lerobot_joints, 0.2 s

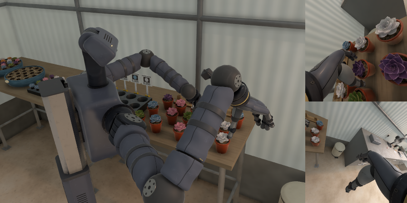R joints 62 100 -18 113 101 -92 20, 364 -451 389, 0 0 -100, 100 0 0, 96, tips 15 -12 123, 21 106 124, 4 106 125, -13 107 122, -28 104 102. L joints 95 18 -109 97 51 -67 65, 581 17 87, 11 26 -96, -92 40 0, 82, tips 15 2 124, 24 -95 126, 6 -95 125, -10 -40 66, -22 -39 60. Torso joints 649. Base. Camera -157 -937 875, 36 79 -49, 89 -44 -6
{"right_j1.pos": 61.9, "right_j2.pos": 100.5, "right_j3.pos": -18.4, "right_j4.pos": 113.2, "right_j5.pos": 101.4, "right_j6.pos": -92.5, "right_j7.pos": 19.6, "right_grip.pos": 100, "right_thumb_x.pos": 14.9, "right_thumb_y.pos": -12.1, "right_thumb_z.pos": 123.1, "right_index_x.pos": 21.1, "right_index_y.pos": 105.7, "right_index_z.pos": 124.2, "right_middle_x.pos": 4.0, "right_middle_y.pos": 106.3, "right_middle_z.pos": 125.3, "right_ring_x.pos": -12.5, "right_ring_y.pos": 106.7, "right_ring_z.pos": 121.6, "right_little_x.pos": -28.2, "right_little_y.pos": 104.4, "right_little_z.pos": 102.2, "left_j1.pos": 95.4, "left_j2.pos": 17.6, "left_j3.pos": -109.0, "left_j4.pos": 97.2, "left_j5.pos": 50.8, "left_j6.pos": -67.0, "left_j7.pos": 64.9, "left_grip.pos": 86, "left_thumb_x.pos": 15.2, "left_thumb_y.pos": 2.2, "left_thumb_z.pos": 124.4, "left_index_x.pos": 23.9, "left_index_y.pos": -95.2, "left_index_z.pos": 125.5, "left_middle_x.pos": 6.3, "left_middle_y.pos": -95.4, "left_middle_z.pos": 125.4, "left_ring_x.pos": -10.1, "left_ring_y.pos": -40.2, "left_ring_z.pos": 66.2, "left_little_x.pos": -21.6, "left_little_y.pos": -39.1, "left_little_z.pos": 59.9, "t1.pos": 648.8, "forward.pos": 0.0, "left.pos": 0.0, "turn_left.pos": 0.0}

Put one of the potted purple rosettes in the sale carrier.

{"right_j1.pos": 62.0, "right_j2.pos": 100.6, "right_j3.pos": -18.6, "right_j4.pos": 113.3, "right_j5.pos": 101.5, "right_j6.pos": -92.3, "right_j7.pos": 19.5, "right_grip.pos": 100, "right_thumb_x.pos": 14.9, "right_thumb_y.pos": -12.0, "right_thumb_z.pos": 123.1, "right_index_x.pos": 21.1, "right_index_y.pos": 105.6, "right_index_z.pos": 124.3, "right_middle_x.pos": 3.9, "right_middle_y.pos": 106.3, "right_middle_z.pos": 125.3, "right_ring_x.pos": -12.6, "right_ring_y.pos": 106.7, "right_ring_z.pos": 121.6, "right_little_x.pos": -28.2, "right_little_y.pos": 104.3, "right_little_z.pos": 102.2, "left_j1.pos": 93.7, "left_j2.pos": 17.1, "left_j3.pos": -110.2, "left_j4.pos": 96.5, "left_j5.pos": 48.5, "left_j6.pos": -66.0, "left_j7.pos": 66.3, "left_grip.pos": 76, "left_thumb_x.pos": 15.2, "left_thumb_y.pos": -2.2, "left_thumb_z.pos": 124.4, "left_index_x.pos": 23.9, "left_index_y.pos": -91.3, "left_index_z.pos": 125.5, "left_middle_x.pos": 6.3, "left_middle_y.pos": -90.9, "left_middle_z.pos": 125.3, "left_ring_x.pos": -10.2, "left_ring_y.pos": -40.1, "left_ring_z.pos": 66.2, "left_little_x.pos": -21.3, "left_little_y.pos": -39.2, "left_little_z.pos": 60.0, "t1.pos": 649.0, "forward.pos": -0.1, "left.pos": 0.0, "turn_left.pos": 0.0}
